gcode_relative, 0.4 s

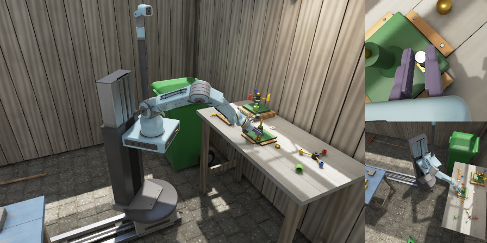R 729 94 71, 85 10 -51, 12 -99 0, 15. Base. Camera 656 -1247 832, -26 84 -48, 96 30 0

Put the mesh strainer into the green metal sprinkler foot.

G91 G1 X0.3 Y-0.1 Z-5.0 A0.0 B0.0 C0.0 S0.0
